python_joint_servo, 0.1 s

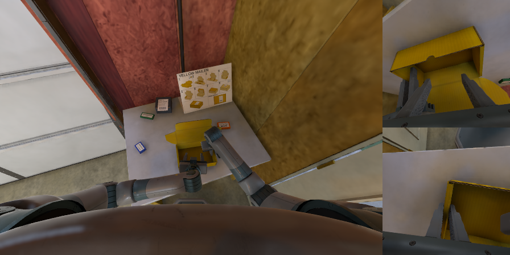R joints 11 9 -34 94 5 -99 23, 475 -142 41, 6 -14 -99, -16 98 -15, 14. L joints 16 16 -80 110 -25 -87 79, 429 -16 115, 70 -4 -72, 5 100 -1, 76. Torso joints 942. Base. Head 0 57. Camera 123 0 893, 54 0 -84, 0 -100 0
right.servo_j([0.186, 0.160, -0.588, 1.641, 0.085, -1.736, 0.410])
right.gripper.move(0.014)
left.servo_j([0.279, 0.284, -1.400, 1.919, -0.432, -1.512, 1.371])
left.gripper.move(0.076)
torso.move(0.942)
base.move(0.000, 0.000, 0.000)
head.move(-0.002, 0.999)

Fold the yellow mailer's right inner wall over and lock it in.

right.servo_j([0.187, 0.158, -0.602, 1.631, 0.061, -1.736, 0.417])
right.gripper.move(0.010)
left.servo_j([0.275, 0.223, -1.502, 1.799, -0.643, -1.400, 1.432])
